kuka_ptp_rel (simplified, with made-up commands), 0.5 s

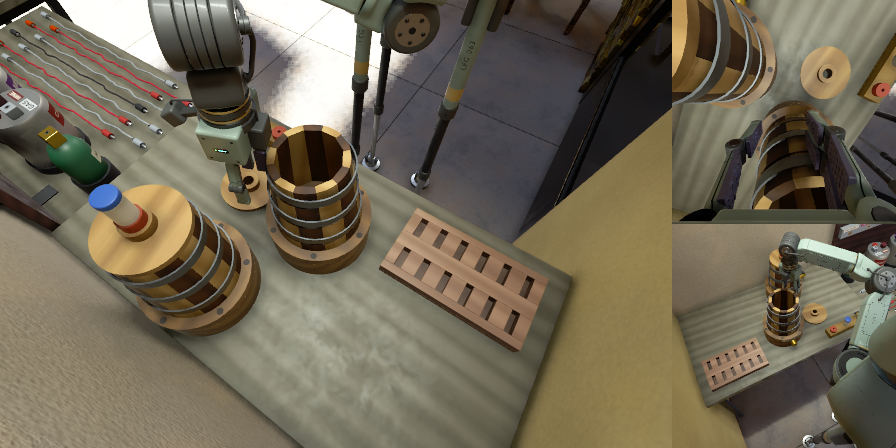R joints 66 115 -78 98 -67 99 112, 698 -108 220, 2 -7 -100, -97 -26 0, 55. Torso joints 608. Base. Camera 914 147 652, -41 -19 -89, -41 91 -1

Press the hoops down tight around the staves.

PTP_REL {A1 -0.54, A2 -1.76, A3 -2.23, A4 3.09, A5 -2.29, A6 -2.41, A7 2.42}
GRIP(54.4)
SET_base({forward 0.3, left -0.1, turn_left -0.06})
